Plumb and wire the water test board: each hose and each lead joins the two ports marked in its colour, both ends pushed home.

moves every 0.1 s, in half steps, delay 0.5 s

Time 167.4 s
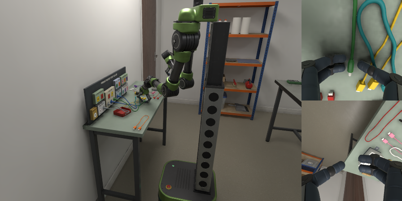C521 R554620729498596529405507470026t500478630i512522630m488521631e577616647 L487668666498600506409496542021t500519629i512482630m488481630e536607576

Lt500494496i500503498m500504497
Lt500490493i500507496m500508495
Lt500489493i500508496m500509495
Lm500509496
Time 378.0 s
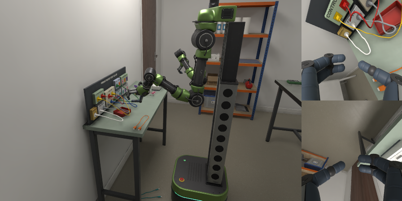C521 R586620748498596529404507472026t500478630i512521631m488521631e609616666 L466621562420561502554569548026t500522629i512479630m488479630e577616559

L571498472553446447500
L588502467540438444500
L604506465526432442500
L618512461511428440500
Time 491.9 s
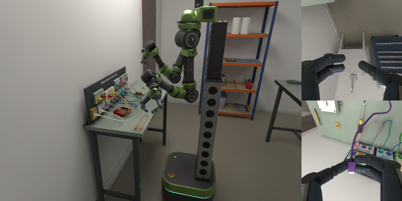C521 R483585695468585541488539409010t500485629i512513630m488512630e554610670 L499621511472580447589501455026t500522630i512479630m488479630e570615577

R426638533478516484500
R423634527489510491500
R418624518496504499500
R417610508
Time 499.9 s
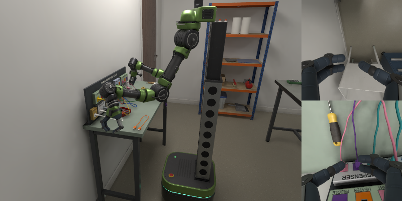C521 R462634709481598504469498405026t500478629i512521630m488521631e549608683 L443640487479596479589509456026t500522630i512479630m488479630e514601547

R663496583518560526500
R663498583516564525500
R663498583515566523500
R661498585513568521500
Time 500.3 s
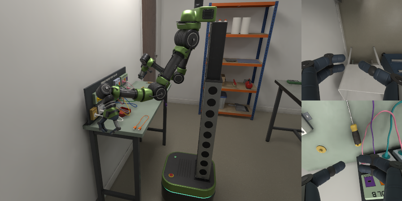C521 R483626719467592519451501413026t500478629i512521630m488521631e566614682 L442640486480596479589510456026t500522630i512479630m488479630e512600546

R660498588511568517500
R658496588510566512500
R654492589510564505500
R648488581508560498500
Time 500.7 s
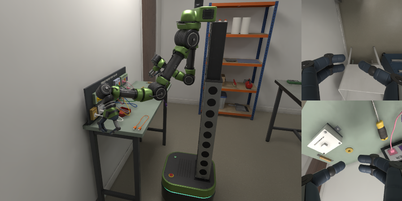C521 R514625736464583542421497439026t500478629i512521630m488521631e594616677 L442640486479596479589510456026t500522630i512479630m488479630e512599546

R636484570503552491500
R610482553497544489500
R583484540492536488500
R551490524491524492500
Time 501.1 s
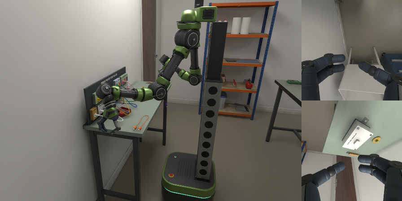C521 R541623751477578559404492472026t500478629i512521630m488521631e602614669 L442640486479596479589510456026t500522630i512479630m488479630e512599546

hold
hold
hold
hold
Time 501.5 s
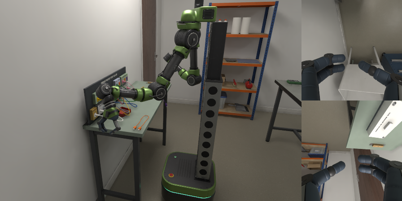C521 R561621761497579562400497499026t500478629i512521630m488521631e596615669 L442640486479596479589510456026t500522630i512479630m488479630e512599546

hold
hold
R502502501
R503502503 L502496501
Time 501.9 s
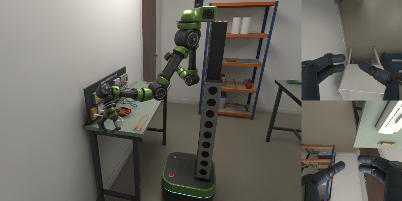C521 R564620762502580560400499504026t500478629i512521630m488521631e594616671 L442640486479596479589510456026t500522630i512479630m488479630e512599546

R505502503
R505502503
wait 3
B499497500
B497489500
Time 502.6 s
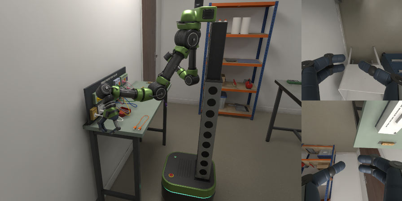C521 R564620762502580560400499504026t500478629i512521630m488521631e594616671 L442640486479596479589510456026t500522630i512479630m488479630e512599547

L503496503 B495477500
R507504508500500500500 B492466500
B490456500
R505504509 B488447499
R503500503 B487441499
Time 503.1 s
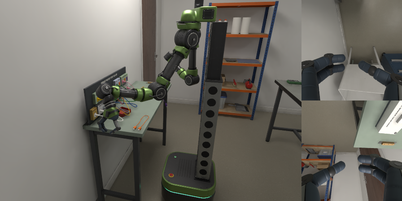C521 R565620763502580560400499504026t500478629i512521630m488521631e595616672 L442641487480596479589510456026t500522630i512479630m488479630e513599548

B486439500
B485439500
B486440499
B487444499
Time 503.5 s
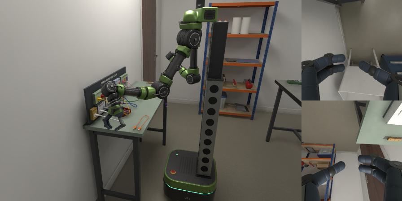C521 R573620778502580560400500504026t500478629i512521630m488521631e604616689 L450640502479596479589510456026t500522630i512479630m488479630e522600566

B489451500
B490459500
B493468500
L498504494502500499500 B495479500
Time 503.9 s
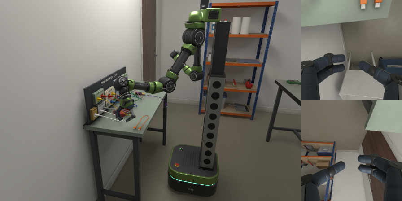C521 R586621803502580560400500505026t500478629i512521630m488521631e617616714 L463640527479596479589510455026t500522630i512479630m488479630e535599590

hold
hold
hold
hold
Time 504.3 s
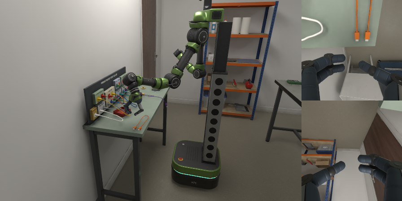C521 R596621822502580560400499505026t500478629i512521630m488521631e626616731 L473639547479596479589510455026t500522630i512479630m488479630e544599607

hold
hold
L506494505
hold
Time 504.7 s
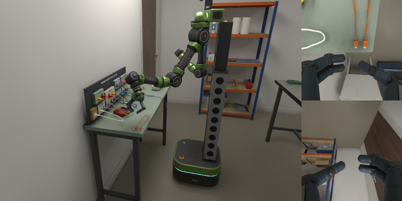C521 R598621825502580560400500505026t500478629i512521630m488521631e627616733 L474640549479596479589510455026t500522630i512479630m488479630e544599609

hold
hold
hold
hold
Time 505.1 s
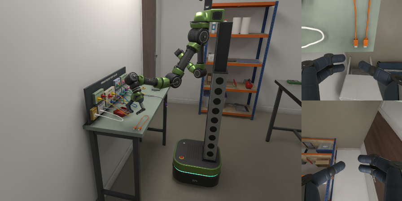C521 R597620824503580560400500505026t500478629i512521630m488521631e627616733 L474640549480596480589510456026t500522630i512479630m488479630e545599609

hold
L502514501503496497500
L502532499506492492500
L502550499509488487500
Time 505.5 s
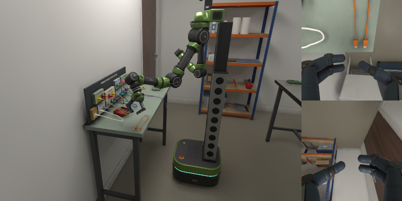C521 R597620824503580560400500505026t500478629i512521630m488521631e627616733 L474640549480596480589510456026t500522630i512479630m488479630e545599609

L501560498510484484500
L502560499512484484500
L500552500512484484500
L502542499511488488500
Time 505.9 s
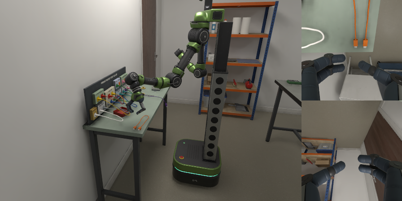C521 R598620825502580560400500505026t500478629i512521630m488521631e627616733 L474641549480596480589509456026t500522630i512479630m488479630e544599608

L502534499507492494500
L504522501503496497500
hold
hold
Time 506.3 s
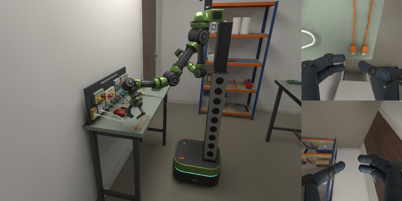C521 R597620824503580560400500505026t500478629i512521630m488521631e627616733 L474651548490598485593504464026t500522630i512479630m488479630e539594605

hold
hold
L498516501
L494534500
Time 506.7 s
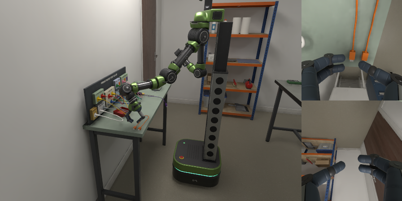C521 R597620824503580560400500505026t500478629i512521630m488521631e627616733 L474658548496599489595500470026t500522630i512479630m488479630e534589602

L494542500
L498538501
L504528499
L508522500
L510516499
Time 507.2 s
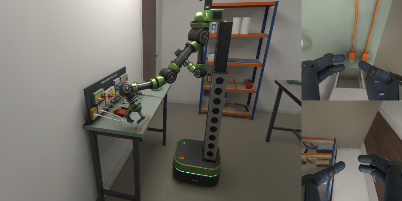C521 R598620824503580560400500505026t500478629i512521630m488521631e627616733 L474659548497599489595500470026t500522630i512479630m488479630e534588602

L510512499
L508508500
hold
Li500500501
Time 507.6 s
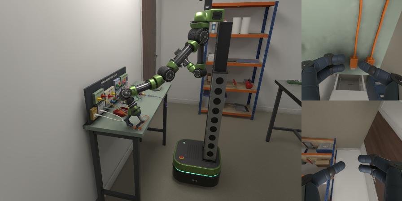C521 R597620824503580560400500505026t500478629i512521630m488521631e627616733 L473666548497599489595500470026t500522630i512479630m488479630e530584600

Lt500502501
hold
hold
Lt500496501i500508501m500508500
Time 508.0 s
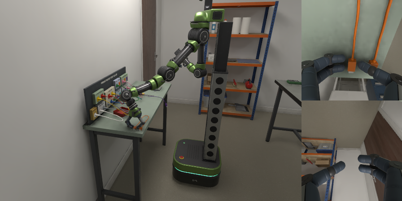C521 R598620825502580560400500505026t500478629i512521630m488521631e627615733 L474668548497599489595500470025t500521629i512479630m488479630e530584599

Li500510501m500510500
Lt500496501i500505501m500505500
Lt500496501i500504500m500504500
Lt500499499i500501499m500501499
Lt500495497i500505498m500505498
Lt500491494i500508496m500508495
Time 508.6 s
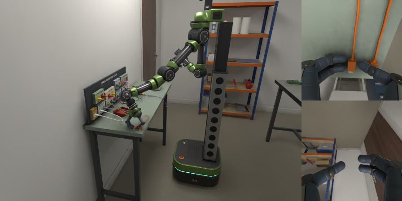C521 R598620825502580560400500505026t500478629i512521630m488521631e627615733 L474668548497599489595500470017t500518629i512485630m488484631e530584599

Lt500490494i500509496m500509495
Lt500490495m500508496
hold
Lt500491496
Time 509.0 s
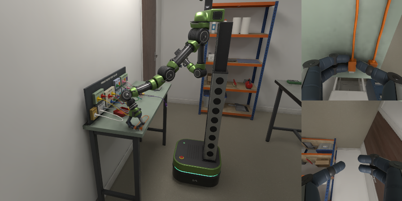C521 R598620825502580560400500505026t500478629i512521630m488521631e627616733 L474668548497599489595500470012t500516628i512487630m488487630e530584599

L502502501
L502494501
L502478501
L502450501
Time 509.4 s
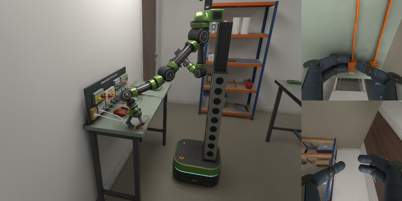C521 R598620824502580560400500505026t500478629i512521630m488521631e627616733 L474668548496599489595500470010t500515627i512488629m488488630e530584599

L502414501t500495499i500507497m500506497
L505412503t500496499
L503438503t500494498i500508496m500507496
Lt500492496i500508495m500508496
Lt500493496m500507496
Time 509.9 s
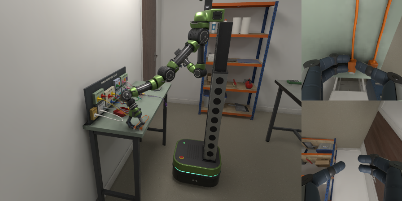C521 R597620824503580560400500505026t500478629i512521630m488521631e627616733 L474668548496599489595500470010t500514627i512488630m488488630e531585600

Lt500495498i500506496m500506497
hold
Li500507496
L502492501499502502500
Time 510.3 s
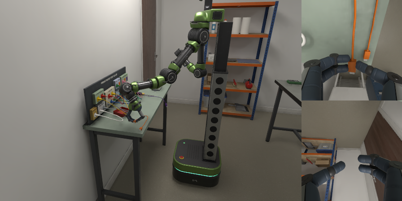C521 R598620824502580560400500505026t500478629i512521630m488521631e627616733 L474654548496599489595500470010t500515628i512488631m488488630e534589602

L502486499496504507500
L502474499493508511500
L500464500491512513500
L496450499496518514500
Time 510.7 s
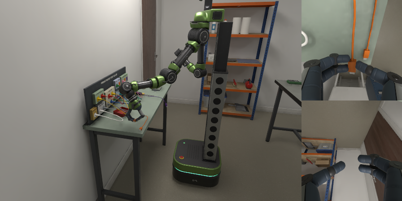C521 R597620824503580560400500505026t500478629i512521630m488521631e627616733 L474654548497599489595500470010t500515628i512488631m488488630e534589602

L494442500502522514500
L494434502505530515500
L499428504507536515500
L503418510505542515500
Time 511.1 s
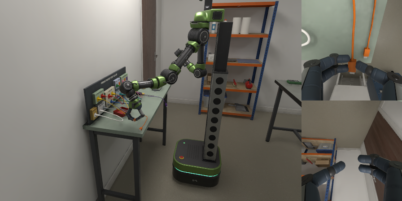C521 R597620824503580560400500505026t500478629i512521630m488521631e627616733 L474652548493599487595502468010t500515628i512488631m488488630e536591603

L506408513502548514500
L508396514502556512500
L510390514503564510500
L510388512502572506500
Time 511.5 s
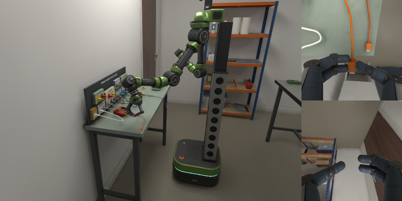C521 R597620824503580560400500505026t500478629i512521630m488521631e627616733 L473643547483598488589510456010t500515628i512488631m488488630e541595605

L509390510501576504500
L507388508494578502500
L509384508490576503500
L506378505483568505500
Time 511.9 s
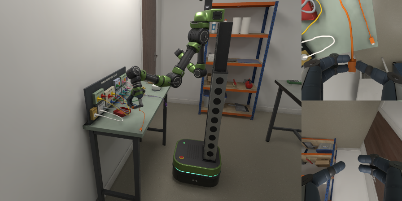C521 R598620824503580560400500505026t500478629i512521630m488521631e627616733 L473626550472596498569519430010t500515628i512488631m488488630e545599605

L505372503478556509500i500508495m500506496
L505368503472546511500t500495498i500507495
L504366505468538512500
L504362513464532513500m500506497
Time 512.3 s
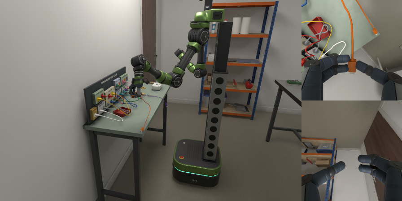C521 R597620824503580560400500505026t500478629i512521630m488521631e627616733 L474607551472595510531519407010t500515628i512488631m488488630e544596602

L504358526461528516500
L507358546463518522500
L511366564464508527500
L512378582472500531500t500494497i500508494
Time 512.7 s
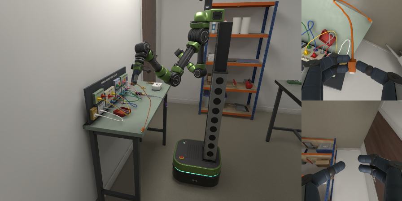C521 R597620824503580560400500505026t500478629i512521630m488521631e627616733 L474585552470595507498506400010t500515628i512488630m488488630e540592599

L511392593476494532500t500493496i500509494m500507496
L510406603482492530500t500492496i500510494m500508496
L511416612486492529500m500508495
L515430625490494528500
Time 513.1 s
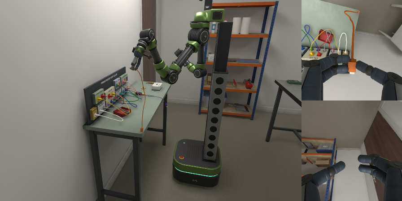C521 R597620824503580560400500505026t500478629i512521630m488521631e627616733 L474561556460591490484483403010t500515628i512488630m488488630e534588601

L519442639493496527500
L522458650499498525500
L521472646504500520500
L516486604504500513500
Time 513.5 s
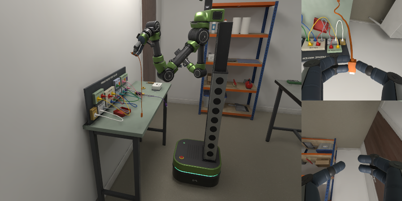C521 R598620824503580560400500505026t500478629i512521630m488521631e627616733 L475542572445580476492467406010t500515628i512488630m488488630e527586611

L510494553
Lt500494497i500509494m500507496
Lt500496499i500508495m500505497
hold
